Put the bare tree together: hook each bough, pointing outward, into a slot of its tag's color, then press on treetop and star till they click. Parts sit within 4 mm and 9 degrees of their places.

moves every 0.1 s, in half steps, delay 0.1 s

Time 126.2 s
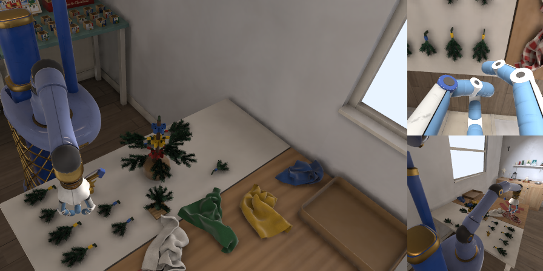C543 R431743409500600508530508405022t500519623i517510647m483509647e400668478

R493562489505422473500
R492562491502422473500
R495564491499422470500
R495566491496422468500
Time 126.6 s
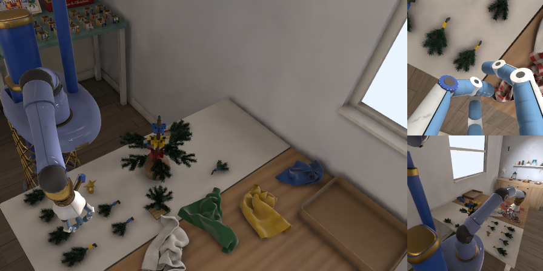C543 R430758407514598515582497443022t500519623i517510647m483509647e391675469

R493566489491422467500
R493564489488424467500
R493568489487424466500
R495566491487426466500
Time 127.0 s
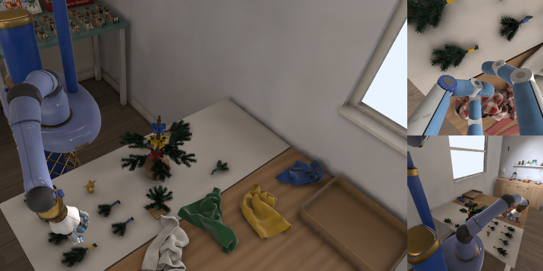C543 R429771405525595520597477490022t500519623i517510647m483509647e385682464

R495566491485430464500
R494562492483436465500
R495546493483450473500
R497530495488468483500
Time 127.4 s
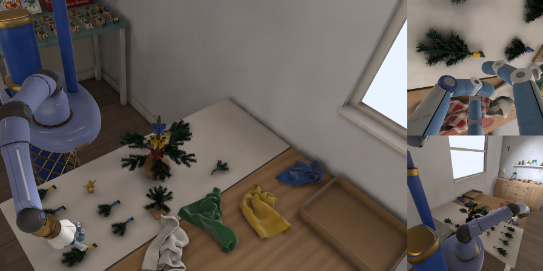C543 R428784403536590525581456539022t500519623i517510647m483509647e377695457

R500516497495484491500
hold
hold
hold
